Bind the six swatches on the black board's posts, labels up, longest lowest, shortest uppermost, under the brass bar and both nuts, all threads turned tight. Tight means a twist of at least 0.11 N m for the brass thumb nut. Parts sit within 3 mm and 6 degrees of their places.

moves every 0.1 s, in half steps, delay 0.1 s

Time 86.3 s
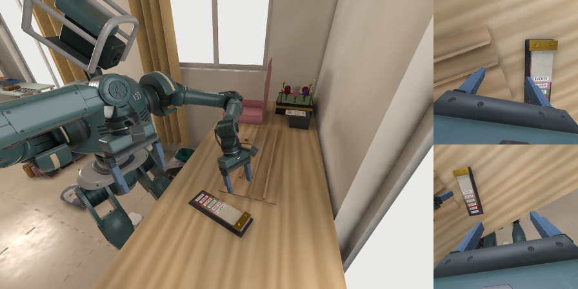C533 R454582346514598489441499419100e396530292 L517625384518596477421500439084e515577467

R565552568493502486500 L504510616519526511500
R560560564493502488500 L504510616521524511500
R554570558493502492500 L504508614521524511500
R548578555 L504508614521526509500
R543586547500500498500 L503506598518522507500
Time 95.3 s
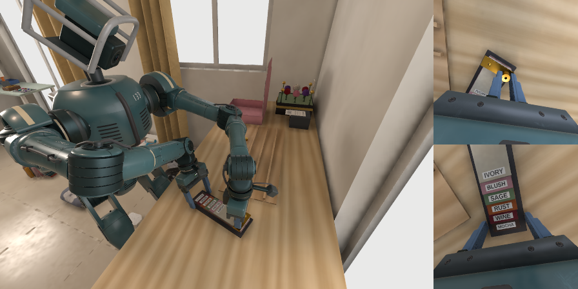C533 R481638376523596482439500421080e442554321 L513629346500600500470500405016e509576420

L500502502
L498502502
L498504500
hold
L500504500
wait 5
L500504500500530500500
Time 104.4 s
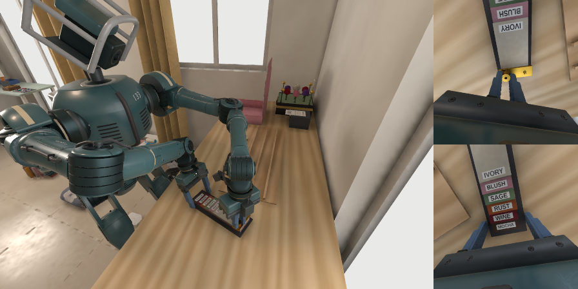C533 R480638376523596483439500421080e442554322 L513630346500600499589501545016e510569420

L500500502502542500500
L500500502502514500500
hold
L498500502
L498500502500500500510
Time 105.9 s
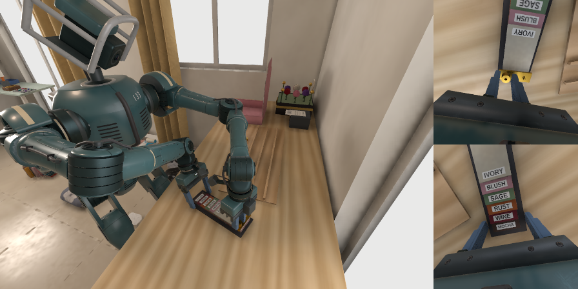C533 R481638376523596483439500421080e442554321 L513630346500600500560500580024e510569420

L500500500498390502500
L498500498498390502500
L500500500500390500500
L500500500500388500500
L500500500498388500500
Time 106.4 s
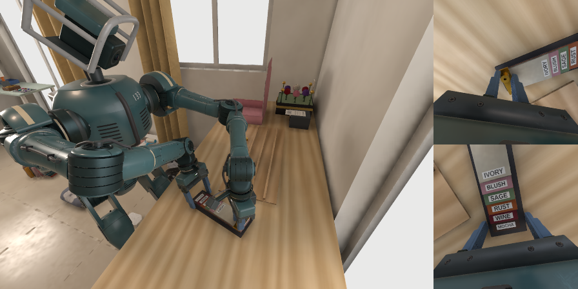C533 R481638376523596483439500421080e442554321 L512630346500600500462500592024e510571420

L500500500498390500500
L500500500498390502500e498516500
L500500500498390502500
L500500500500390500500
L500500500500390500500
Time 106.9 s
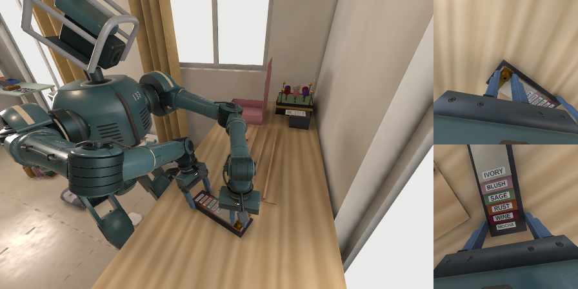C533 R481638376523596483439500421080e442554321 L513630346500600500401500513024e510573420

L500502500498388500500
L502500500498388500500
L500498500500390502500
L500500500500390502500
L500502500500390500500
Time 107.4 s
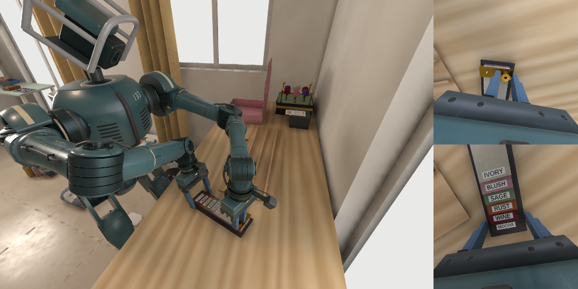C533 R481638376523596483439500421080e442554321 L513630346500600500439500421024e509575420

L500500500498394500500
L500500500498408500500
L502500502500428500500
L500500500500458500500
hold
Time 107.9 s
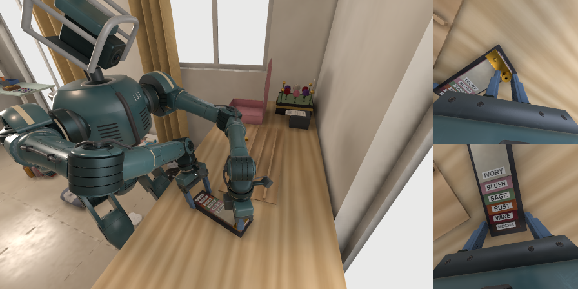C533 R481638376523596483439500421080e442554321 L513630346500600500517500401024e509577420

hold
hold
L500500500500500500488
hold
hold
hold
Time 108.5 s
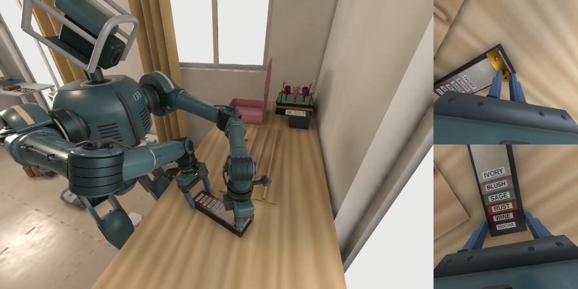C533 R480638376523596483439500421080e442554321 L513630346500600500520500402016e509578420

hold
L500500502500500500494
L500500502502518500500
L500500500502548500500
L500500500502576500500
L500500500502596500500
L500500500502606500500
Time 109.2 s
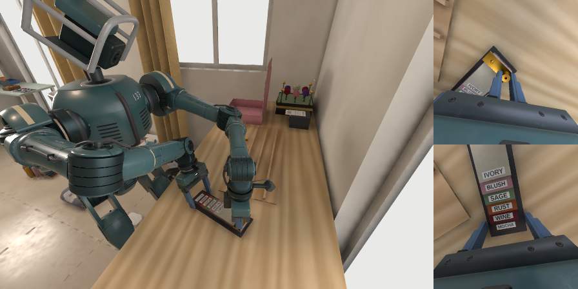C533 R480638376523596483439500421080e442554321 L513630346500600500487500401016e509577420

L500500500500610500500
L500500500500610498500
L500500500500612498500
L498500500502610498500
L498500500502610498500
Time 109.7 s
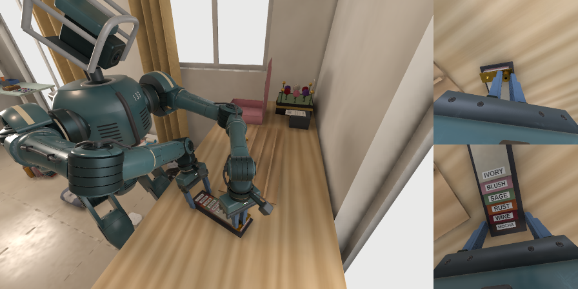C533 R480638376523596483439500421080e442554321 L513630346500600500409500460016e510574420

L498500500502612500500
L500500500502612500500
L498500500502610498500
L498500500502610498500
L498500500502610500500
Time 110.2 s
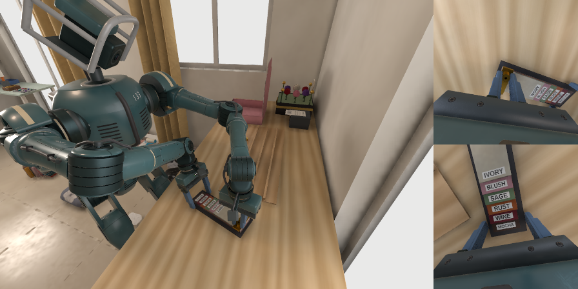C533 R480638376523596482438500421080e442554322 L513630346500600500419500559016e510572420

L498500500502612500500
L498500502502612500500
L498500502502612500500
L498500502502612500500
L498500502502610500500
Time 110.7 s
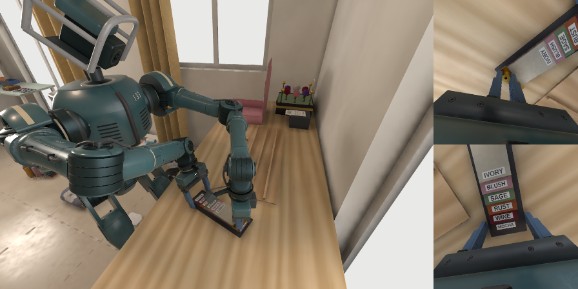C533 R480638376523596482438500421080e442554322 L513630346500600500510500599016e510570420

L498500502502610500500
L498500502502610498500
L498500502502600498500
L500500502502584500500
L500500502502558500500
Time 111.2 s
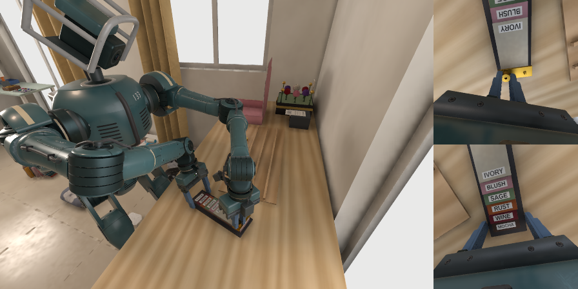C533 R480638376523596483439500421080e442554322 L513630346500600499590500545016e510569420

L498500502502526500500
hold
hold
L498500502502500500510
L498500502502500500508
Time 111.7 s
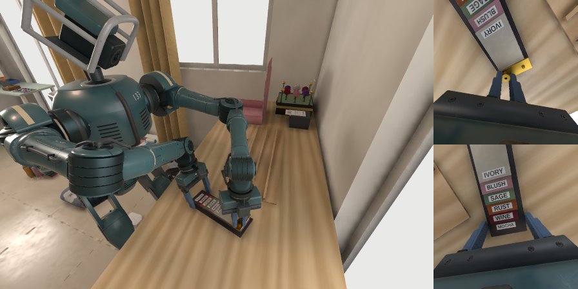C533 R480638376523596483439500421080e442554322 L513630346500600499598501519016e510569420

hold
hold
L500500500500494500500
L500500500500468500500
L500500500500436500500
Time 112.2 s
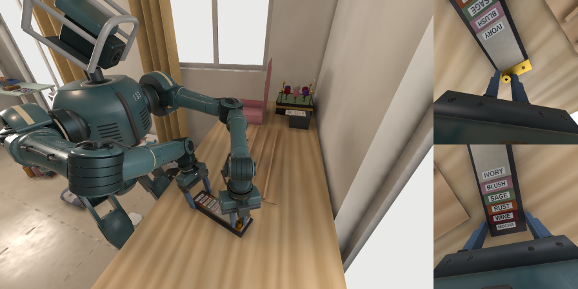C533 R481638376523596483439500421080e442554321 L512630347500600500598500521024e510569420

L500500498500412500500
L500500498498398500500
L500500500498392500500
L502500500498390500500
L500500500498390500500
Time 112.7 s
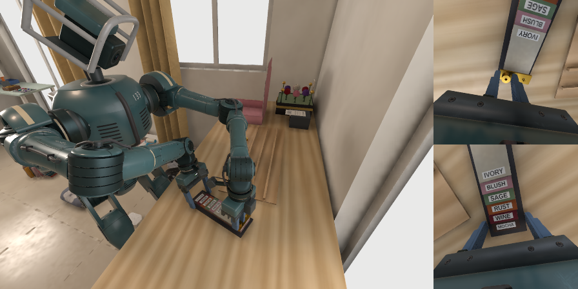C533 R481638376523596483439500421080e442554321 L512630346500600500552500586024e510570420

L500500500498388502500
L500500500498388502500
L500500500500390500500
L500500500500390500500
L500500500498390502500
